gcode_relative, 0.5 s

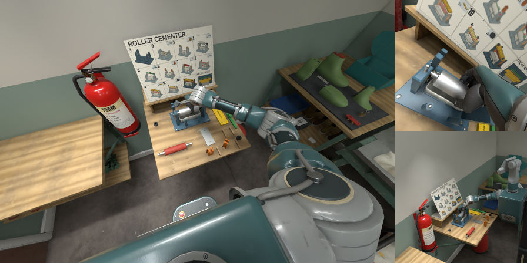R 624 -151 78, 1 -1 -100, 100 4 1, 37, tips 15 20 124, 20 72 125, 4 72 125, -12 73 121, -28 69 109. Base. Head -19 59. Camera 119 -26 689, 48 -16 -86, -32 -95 0

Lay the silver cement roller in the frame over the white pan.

G91 G1 X-0.5 Y-0.3 Z-15.3 A0.0 B0.1 C-0.2 S22.4
M100 (thumb) 1.7 0.9 -0.1
M100 (little) 1.1 -0.3 0.1
